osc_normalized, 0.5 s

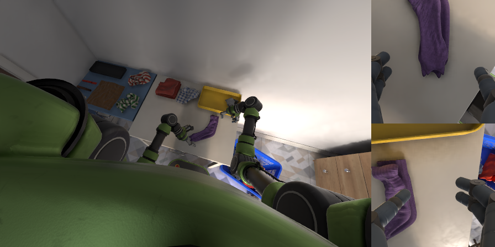R 552 -156 853, 0 0 -100, 1 -100 0, 65, tips 0 -42 145, 12 40 147, -12 40 146. L 347 62 842, 30 -43 -85, -83 -55 -1, 122, tips 0 70 146, 12 -69 147, -12 -69 147. Base. Camera 88 18 1670, 37 12 -92, 31 -95 0

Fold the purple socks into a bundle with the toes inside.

[0.000, 0.000, 0.000, 0.000, 0.000, 0.000, -0.03, 0.000, 0.000, 0.000, 0.000, 0.000, 0.000, 0.000, 0.000, 0.000, 0.023, -0.038, -0.046, 0.078, 0.028, 0.000, -0.28, 0.000, -0.101, 0.003, 0.000, 0.101, 0.003, 0.000, 0.100, 0.002, 0.000, 0.000, 0.000]
